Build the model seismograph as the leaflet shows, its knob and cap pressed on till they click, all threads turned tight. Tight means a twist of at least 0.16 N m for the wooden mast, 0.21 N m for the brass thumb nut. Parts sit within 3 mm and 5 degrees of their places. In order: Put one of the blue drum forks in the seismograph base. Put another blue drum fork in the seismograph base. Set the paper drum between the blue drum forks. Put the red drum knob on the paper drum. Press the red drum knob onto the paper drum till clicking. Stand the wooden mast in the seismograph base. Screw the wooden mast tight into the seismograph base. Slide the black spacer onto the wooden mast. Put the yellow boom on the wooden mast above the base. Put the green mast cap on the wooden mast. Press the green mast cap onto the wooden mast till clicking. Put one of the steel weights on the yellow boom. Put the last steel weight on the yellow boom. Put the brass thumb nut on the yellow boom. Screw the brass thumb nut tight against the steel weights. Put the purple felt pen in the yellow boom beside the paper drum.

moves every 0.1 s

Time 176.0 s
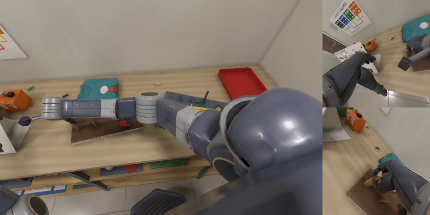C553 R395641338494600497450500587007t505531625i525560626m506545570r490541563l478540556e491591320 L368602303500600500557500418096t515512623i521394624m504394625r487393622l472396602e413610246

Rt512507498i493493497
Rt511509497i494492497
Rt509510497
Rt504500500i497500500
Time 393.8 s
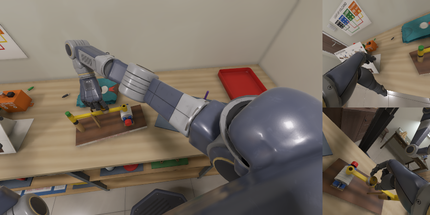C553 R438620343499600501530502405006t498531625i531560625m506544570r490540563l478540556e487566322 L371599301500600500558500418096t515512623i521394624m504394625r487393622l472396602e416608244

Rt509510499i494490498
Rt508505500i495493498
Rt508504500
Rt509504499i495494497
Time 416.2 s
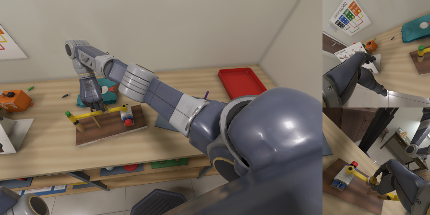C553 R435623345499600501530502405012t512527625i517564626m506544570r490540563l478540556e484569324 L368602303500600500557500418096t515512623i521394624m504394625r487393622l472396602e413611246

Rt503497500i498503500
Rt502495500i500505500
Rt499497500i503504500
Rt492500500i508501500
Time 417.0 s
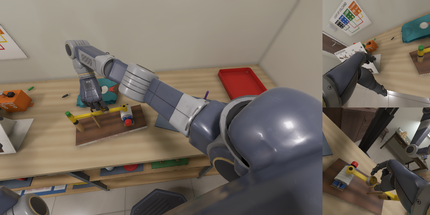C553 R435623345499600501530502405009t498529625i531562626m506544570r490540563l478540556e484569324 L368602303500600500557500418096t515512623i521394624m504394625r487393622l472396602e413611246

Rt506510499i495490498
Rt508510499i494490497
Rt508506500i495493498
Rt509505500i495494498
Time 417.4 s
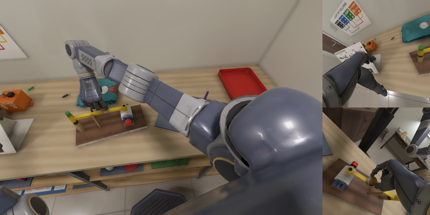C553 R438620343499600501530502405002t501534624i529558625m506544570r490540563l478540556e487566322 L371599301500600500558500418096t515512623i521394624m504394625r487393622l472396602e416608244

Rt510504500i495494498
Rt510505499i494494497
Rt511506498i493494497
Rt512507498i494494497
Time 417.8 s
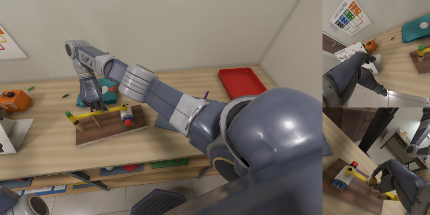C553 R438620343499600501531502405008t505530625i523561625m506544570r490540563l478540556e487566322 L371599301500600500558500418096t515512623i521394624m504394625r487393622l472396602e416608244

Rt512508497i495493497
Rt511509498i496492498
Ri497492498
Rt504498500i498503500
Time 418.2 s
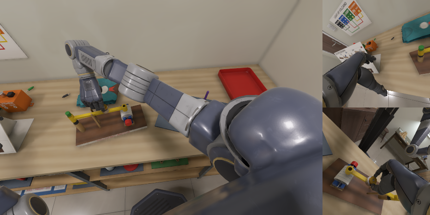C553 R435623345499600501530502405012t513527625i516563626m506544570r490540563l478540556e484569324 L368602303500600500557500418096t515512623i521394624m504394625r487393622l472396602e413611246

Rt502495500i499505500
Rt501495500
Rt495498500i505502500
Rt488502500i511498500
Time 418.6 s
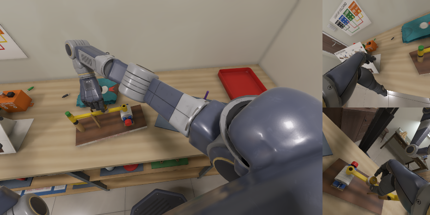C553 R438620343499600501530502405019t513522625i517568626m506544570r490540563l478540556e487566322 L371599301500600500558500418096t515512623i521394624m504394625r487393622l472396602e416608244

Rt485507500i515494500
Rt489509500i511493500
Rt497509499i504492499
Rt504510499i496491498
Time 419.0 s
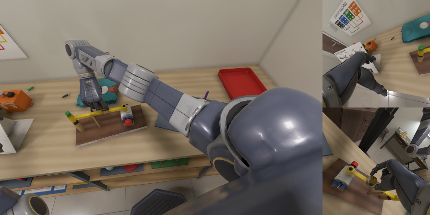C553 R435623345499600501530502405006t498531625i532560626m506544570r490540563l478540556e484569324 L368602303500600500557500418096t515512623i521394624m504394625r487393622l472396602e413611246

Rt508510499i494490497
Rt509505500i495493498
Ri495493498
Rt509504500i495494498
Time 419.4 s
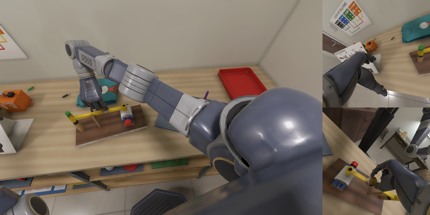C553 R437620343498600501531502405003t501533625i528559625m506544570r490540563l478540556e487566322 L371599301500600500558500418096t515512623i521394624m504394625r487393622l472396602e416608244

Rt509505499i494494497
Rt511505498i494494497
Rt512506498i494494497
Rt512507498i494494498
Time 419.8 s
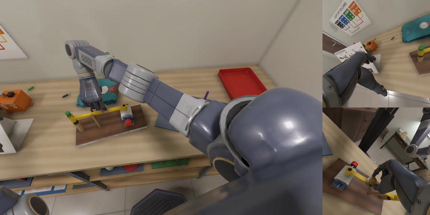C553 R435623345498600501530502405008t505529624i522561625m506544570r490540563l478540556e484569324 L368602303500600500557500418096t515512623i521394624m504394625r487393622l472396602e413611246

Rt512508498i495493498
Ri496493498
Rt506499500i497502500
Rt504496500i499505500
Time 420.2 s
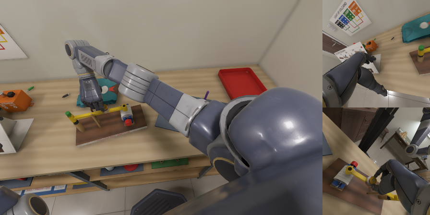C553 R435623345498600501530502405012t512527624i515563625m506544570r490540563l478540556e484569324 L368602303500600500557500418096t515512623i521394624m504394625r487393622l472396602e413611246

Rt503495500i500506500
Rt498497500i503504500
Rt491500500i509500500
Rt486505500i514495500
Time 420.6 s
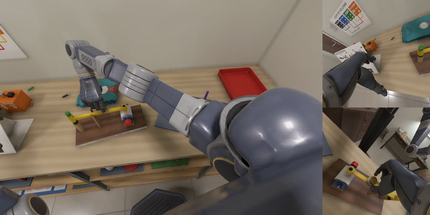C553 R438620343499600501530502405018t511523625i520569626m506544570r490540563l478540556e487566322 L371599301500600500558500418096t515512623i521394624m504394625r487393622l472396602e416608244

Rt486508500i513492500
Rt493508500i507492500
Rt501509500i499492499
Rt507510499i494490497
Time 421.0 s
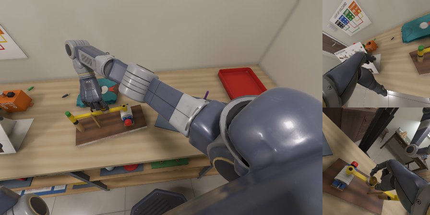C553 R438620343499600501530502405005t499532625i531559626m506544570r490540563l478540556e487566322 L371599301500600500558500418096t515512623i521394624m504394625r487393622l472396602e416608244

Rt508510499i493490497
Rt509505500i495493498
Ri495494498
Rt510504499i495494497
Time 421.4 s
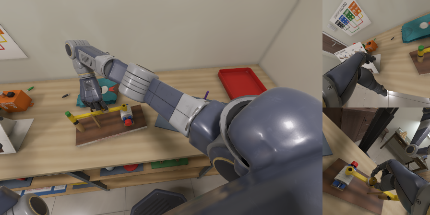C553 R438620343499600501531502405003t501533625i528559626m506544570r490540563l478540556e487566322 L371599301500600500558500418096t515512623i521394624m504394625r487393622l472396602e416608244

Rt511505499i494494497
Rt512505498i494495497
Rt512506498i494494497
Rt512507498i494494498
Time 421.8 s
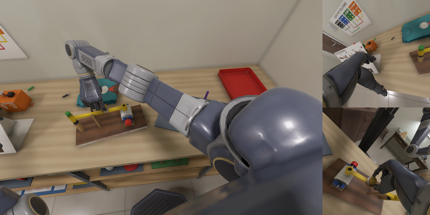C553 R435623345498600501530502405008t506529624i521561625m506544570r490540563l478540556e484569324 L368602303500600500557500418096t515512623i521394624m504394625r487393622l472396602e413611246

Rt511508498i495493498
Rt510509498
Rt506505499i499496499
Rt505498500i500503500
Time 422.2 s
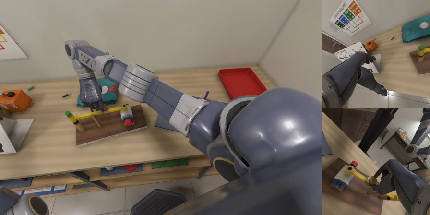C553 R435623345498600501530502405010t510528624i515562625m506544570r490540563l478540556e484569324 L368602303500600500557500418096t515512623i521394624m504394625r487393622l472396602e413611246

Rt505494500i500507500
hold
hold
hold
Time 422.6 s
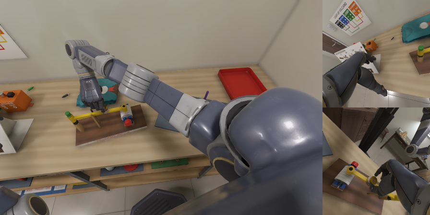C553 R438620343499600501530502405019t515522624i515569625m506544570r490540563l478540556e487566322 L371599301500600500558500418096t515512623i521394624m504394625r487393622l472396602e416608244

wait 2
Rt500501500i500501500m500500502r500500501l500500501
Rr500500502l500500502
Rm500500502
Rt500499501i500502501m500500502
Rt500492502i500511502m499501512
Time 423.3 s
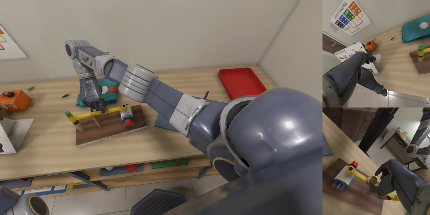C553 R438620343499600501530502405021t515522625i515572626m506544574r490540565l478540558e487566322 L371599301500600500558500418096t515512623i521394624m504394625r487393622l472396602e416608244

Rt500482502i501519502m498508532r500500501
Rt500471499i505525499m498541547l500499501
Rt501477498i506519498m499553538
Rt500484497i506512498m502546517l501499501
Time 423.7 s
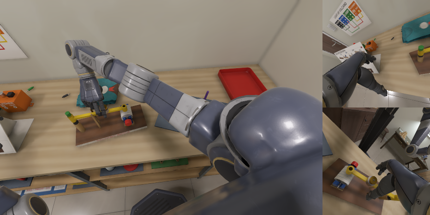C553 R435623345499600501530502405085t515493625i521600626m504588625r490540566l478539559e484569324 L368602303500600500557500418096t515512623i521394624m504394625r487393622l472396602e413611246

Rt500492498i504506499
Ri502505499m502512499
hold
Rt500505501i500495500m500496499
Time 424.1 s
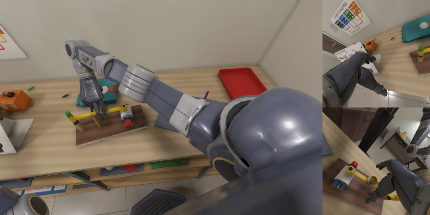C553 R435623345499600501530502405096t515488623i523604625m507605625r490540566l479539559e484569324 L368602303500600500557500418096t515512623i521394624m504394625r487393622l472396602e413611246

R503498498499505499500t500511501i500488500m500488500
R502499499499511499500t500515501i500490500m500488500
R501500500499517499500t500513500i500494498m500487500
R502500499499521499500t500512500i500491499m500488500
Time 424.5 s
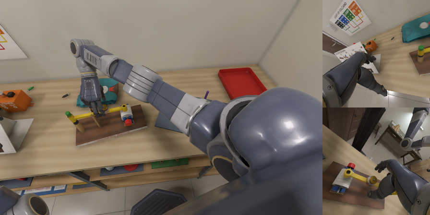C553 R437620343501600500511500401070t515505624i523591625m507588625r490540566l479539559e489568324 L371599301500600500558500418096t515512623i521394624m504394625r487393622l472396602e416608244

R503499499500525500500t500513500i500488500m500488500
R503500499500528501500t500513500i501487500m500488500
R502500499500529501500t499500500i500499500m500499500
R501500499500529500500t500504500i500498500m500498500r500500499l500500499e526525503
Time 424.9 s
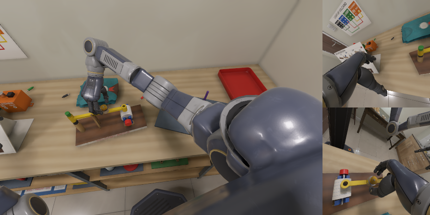C553 R435623345500600500468500405050t515515625i524580625m507579625r490540566l479539559e499586329 L368602303500600500557500418096t515512623i521394624m504394625r487393622l472396602e413611246

R501500499499529500500t500501500i500496500m500496500r499500500l500501500
R501500499499530500500t500504500i500495500m500495500l500500501
R502500499500530500500t500504500i500495500m500497500r500500501l500500501
R502500499500529500500t500506499i500498499m500498499r501500500l500500499
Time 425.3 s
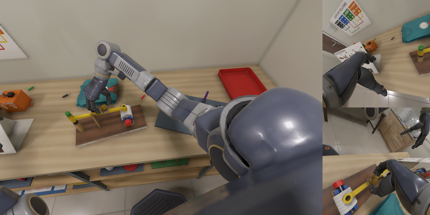C553 R438621343500600500430500429040t515519625i524574625m506574625r490540566l479539560e512594326 L371599301500600500558500418096t515512623i521394624m504394625r487393622l472396602e416608244

R501500499500529500500t500502500i500498500m500499500l500500499
R500500499500529500500t500504499i500498500m500497500r500500499
R501500499500529501500t500499501i500500501m500500501r499500500l500500501
R501500499500530501500t500499500
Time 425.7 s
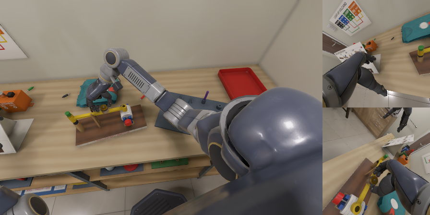C553 R438621343499600500406499467036t515522624i524573626m506572625r490540566l479539559e519604321 L371599301500600500558500418096t515512623i521394624m504394625r487393622l472396602e415608244

R501500499499530500500
R501500499499529500500t500499500m500501500
R501500499500529500500
R500500499500529500500
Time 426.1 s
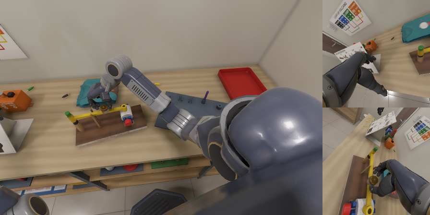C553 R438621343499600499401499512038t515520624i524574626m506573626r490540566l478539560e522611314 L370599301500600500558500418096t515512623i521394624m504394625r487393622l472396602e415608244

R500500498500529500500
R501500499501529500500
R501500499501527500500
R501500499500525500500
